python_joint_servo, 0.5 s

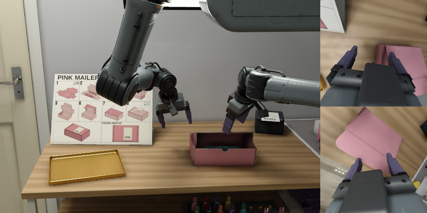R joints -10 7 -50 107 48 -65 -42, 350 -21 174, 44 11 -89, 63 -74 22, 74. L joints 7 21 -21 87 -41 -48 60, 496 165 132, 38 -25 -89, -15 -97 21, 93. Torso joints 741. Base. Camera -871 299 655, 95 -5 -32, -5 -100 0
right.servo_j([-0.180, 0.129, -0.869, 1.868, 0.830, -1.132, -0.733])
right.gripper.move(0.074)
left.servo_j([0.125, 0.372, -0.375, 1.511, -0.720, -0.842, 1.040])
left.gripper.move(0.093)
torso.move(0.741)
base.move(0.000, 0.000, 0.000)

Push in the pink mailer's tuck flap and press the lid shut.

right.servo_j([-0.180, 0.128, -0.869, 1.867, 0.829, -1.130, -0.732])
left.servo_j([0.538, 0.031, -0.415, 0.847, -0.827, -1.023, 1.072])
